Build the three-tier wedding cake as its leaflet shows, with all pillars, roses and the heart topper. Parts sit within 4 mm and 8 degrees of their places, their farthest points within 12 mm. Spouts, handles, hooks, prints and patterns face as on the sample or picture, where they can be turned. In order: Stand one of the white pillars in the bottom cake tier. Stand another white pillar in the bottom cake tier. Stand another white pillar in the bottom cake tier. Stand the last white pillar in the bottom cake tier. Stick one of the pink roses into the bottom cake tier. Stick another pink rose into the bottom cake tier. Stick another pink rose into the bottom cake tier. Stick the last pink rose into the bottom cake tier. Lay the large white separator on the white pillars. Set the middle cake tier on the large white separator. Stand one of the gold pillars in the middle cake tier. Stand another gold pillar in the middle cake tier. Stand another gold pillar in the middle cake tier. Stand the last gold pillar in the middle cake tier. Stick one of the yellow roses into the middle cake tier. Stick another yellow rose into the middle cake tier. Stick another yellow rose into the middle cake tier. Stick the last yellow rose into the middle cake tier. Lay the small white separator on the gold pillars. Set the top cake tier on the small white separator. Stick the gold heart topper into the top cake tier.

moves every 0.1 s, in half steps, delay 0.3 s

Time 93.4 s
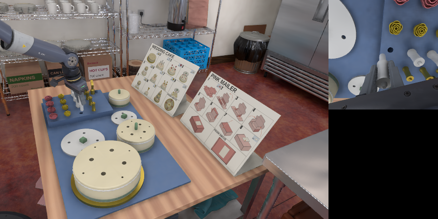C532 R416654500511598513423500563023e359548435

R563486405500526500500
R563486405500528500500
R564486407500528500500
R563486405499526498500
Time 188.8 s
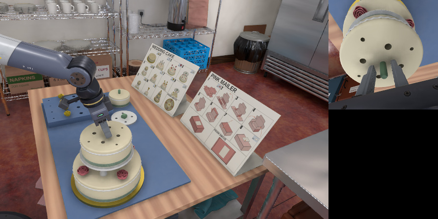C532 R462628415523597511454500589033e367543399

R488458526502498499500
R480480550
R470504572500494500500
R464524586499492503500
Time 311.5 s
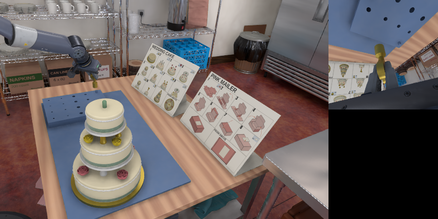C532 R426631523516582555404500528010e360547431

R522470436500538500500
R523470438500538500500
R523470438500538500500
R522470436500538500500
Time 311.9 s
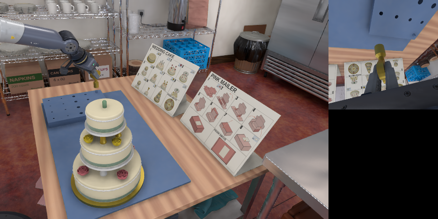C532 R432624510531582548416500555010e354541424

R522470436500536500500
R522470436500538500500
R522470434501538502500
R520470435501538502500
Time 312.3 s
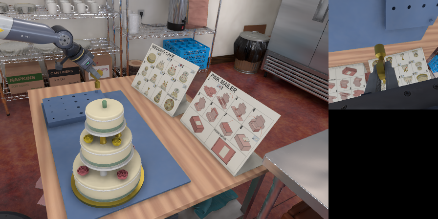C532 R437617497544582537435500576010e349538418

R520468435500538500500
R520470435498538501500
R520470435500538500500
R520470435500538500500
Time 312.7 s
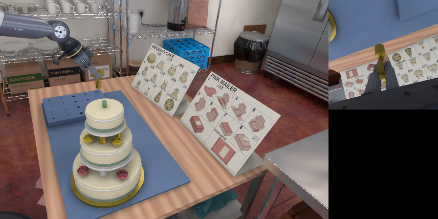C532 R441611483552582524459499591010e346536414

R519470433500538500500
R520470435500538500500
R519470433500538500500
R518472436500538500500
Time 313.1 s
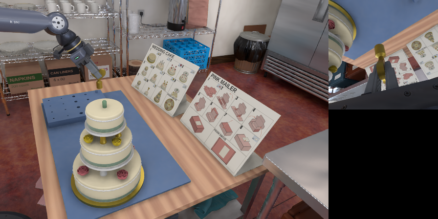C532 R446604470557582507487500599010e344536412

R518472436500538500500
R517470434500538500500
R517470434500536500500
R517470434500536500500
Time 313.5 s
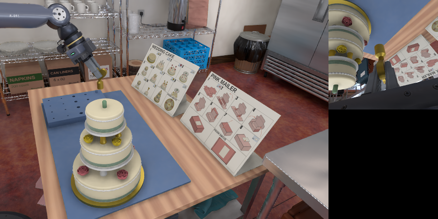C532 R450597457557582491516500599010e345536410

R516470432498538501500
R516470432498538501500
R517468430500538500500
R520464422500534500500
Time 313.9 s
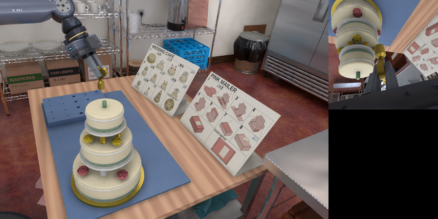C532 R454590443552582475543500590010e348536410

R524462415500530500500
R522472421500520500500
R519486433500510500500
R511500455
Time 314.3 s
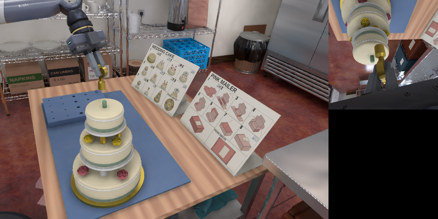C532 R458582428543582462566500575010e354538410

R507512477
R501512488499500498500
R499506494
hold
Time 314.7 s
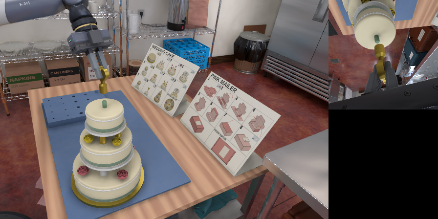C532 R462579415538582458574500568010e358539408

hold
hold
hold
hold
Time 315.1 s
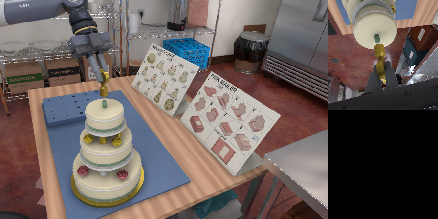C532 R462580414539582457574500568010e357539408

R499504494
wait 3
R499510494
R498520492500502500500
R498526492
R500526496
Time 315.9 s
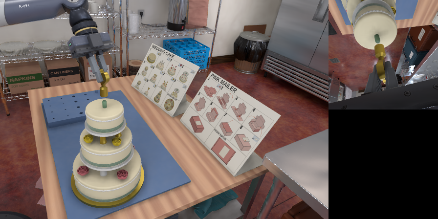C532 R462580414539582458574500568010e357539407

R498524496
R498524496
R500526496
R499530494501500502500
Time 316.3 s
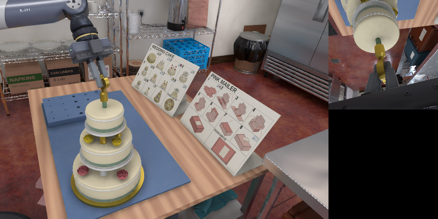C532 R462585413539582457574500567010e357539407

R499530494
R499528494
R498522496
R500522496
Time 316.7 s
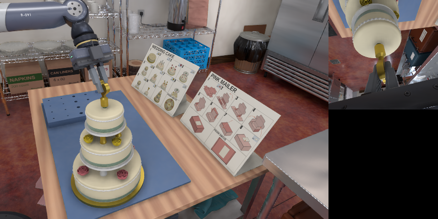C532 R462589414539582457574500567010e357539407

R500514496
R499506494
R499504494
hold
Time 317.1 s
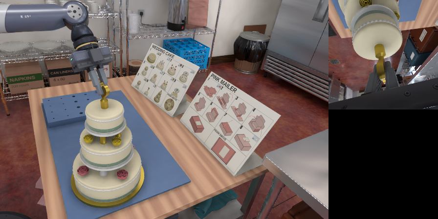C532 R462590414539581457574500567010e357539408

hold
R497504495500500500522
hold
hold
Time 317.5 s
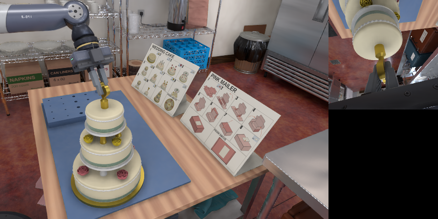C532 R462590414539582457574500567010e357539407

hold
hold
hold
R500492496
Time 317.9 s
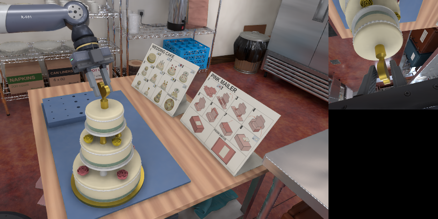C532 R462591413539582457574500567032e357539407

R500476496
R497456495
R496440495
R479438493500500500540
R452448488500500500540
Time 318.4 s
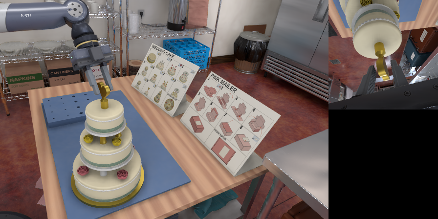C532 R462588413539582457574500567032e357539407

R428460484500500500540
R414470482501500502540
R416480483501500502540
R430486485500500500540
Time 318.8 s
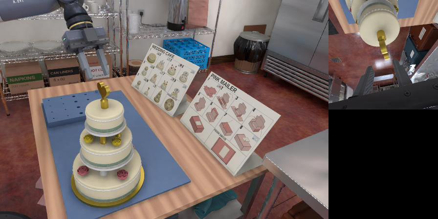C532 R457575413539582457574500567045e353537406

R449492487500500500538
R466496490
R480498492
hold
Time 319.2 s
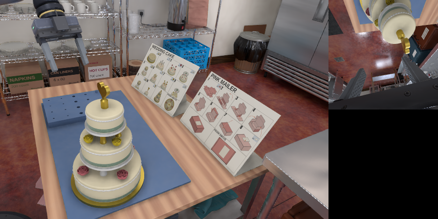C532 R440570410539582457574500567081e336533401

hold
hold
hold
hold
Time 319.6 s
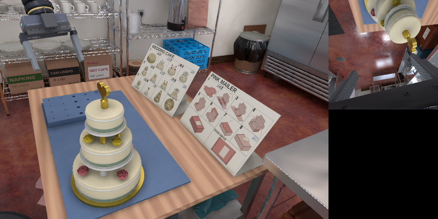C532 R435569410539582457574500567110e332533400

hold
hold
hold
hold
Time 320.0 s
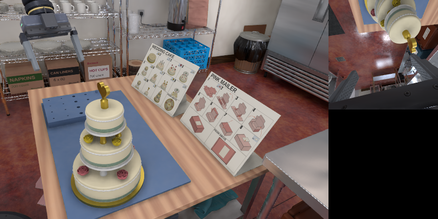C532 R435569410539582457574500567110e332533400

hold
hold
hold
hold
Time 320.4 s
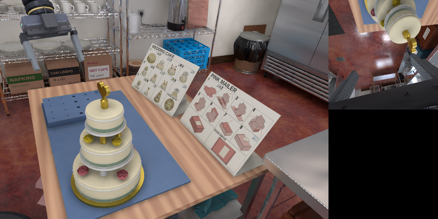C532 R435569410539582457574500567110e332533400

done
